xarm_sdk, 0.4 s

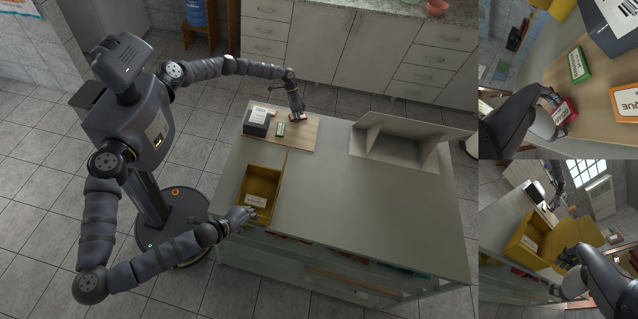R 504 -188 1034, 40 14 -90, 20 95 24, 39, tips 15 20 124, 21 74 125, 4 74 125, -13 75 121, -27 77 109. L 598 519 895, 28 12 -95, -42 91 -1, 43, tips 16 -18 124, 24 -79 126, 7 -73 126, -10 -40 60, -21 -39 55. Base. Camera 586 -565 2002, -15 54 -83, 96 28 1
right.set_servo_cartesian([503.7, -188.1, 1033.5, 165.0, 20.6, 162.6])
right.set_gripper_position(348)
right.move_thumb(14.9, 19.6, 124.2)
right.move_index(21.2, 73.8, 125.2)
right.move_middle(3.5, 74.0, 124.9)
right.move_ring(-12.7, 74.7, 121.5)
right.move_little(-27.3, 76.7, 109.3)
left.set_servo_cartesian([597.7, 519.0, 895.5, -179.6, 17.9, -155.1])
left.set_gripper_position(381)
left.move_thumb(15.9, -18.1, 124.3)
left.move_index(23.6, -79.3, 125.6)
left.move_middle(6.6, -72.8, 125.8)
left.move_ring(-9.7, -39.9, 60.4)
left.move_little(-21.1, -39.4, 54.6)
base.move(0.0, 0.0, 0.0)

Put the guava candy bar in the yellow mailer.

right.set_servo_cartesian([503.9, -187.5, 1033.5, 165.1, 20.6, 162.6])
right.set_gripper_position(351)
right.move_thumb(14.9, 20.2, 124.3)
right.move_index(21.2, 73.7, 125.3)
right.move_middle(3.6, 74.1, 124.9)
right.move_ring(-12.6, 73.9, 121.4)
right.move_little(-27.3, 76.8, 109.3)
left.set_servo_cartesian([595.7, 515.2, 919.8, -180.0, 17.7, -155.7])
left.set_gripper_position(232)
left.move_thumb(14.9, -28.8, 122.5)
left.move_index(23.6, -74.7, 124.4)
left.move_middle(5.6, -62.8, 122.8)
left.move_ring(-9.7, -40.8, 57.4)
left.move_little(-21.2, -40.4, 52.0)
